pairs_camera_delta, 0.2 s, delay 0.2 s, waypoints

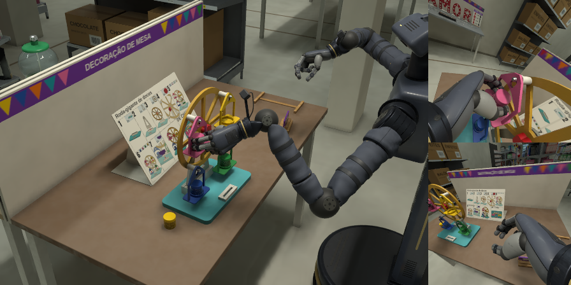R 348 -256 1757, -40 91 -8, -87 -35 35, 20, tips 15 29 124, 24 64 126, 6 64 125, -10 40 66, -21 39 59. L -49 -9 1430, -77 12 63, 52 -46 72, 36, tips 15 -20 125, 24 -70 125, 6 -71 125, -10 -43 56, -22 -41 51. Base. Camera 1049, 0 -84 -54

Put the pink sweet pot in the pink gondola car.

R: position x=+0 y=+0 z=+0 rotation rx=-0.2 ry=-0.6 rz=+0.1 grip=+1 thumb thumb_x=+0 thumb_y=+0 thumb_z=+0 index index_x=+0 index_y=+1 index_z=+0 middle middle_x=+0 middle_y=+0 middle_z=+0 ring ring_x=+0 ring_y=+0 ring_z=-1 little little_x=+0 little_y=+0 little_z=+0 | L: position x=+0 y=-1 z=+0 rotation rx=-0.7 ry=-0.3 rz=+0.1 grip=+3 thumb thumb_x=+0 thumb_y=+2 thumb_z=+0 index index_x=+0 index_y=-2 index_z=+0 middle middle_x=+0 middle_y=-2 middle_z=+0 ring ring_x=+0 ring_y=+0 ring_z=+0 little little_x=+0 little_y=+0 little_z=+0 | base forward=+0 left=+0 turn_left=+0.0
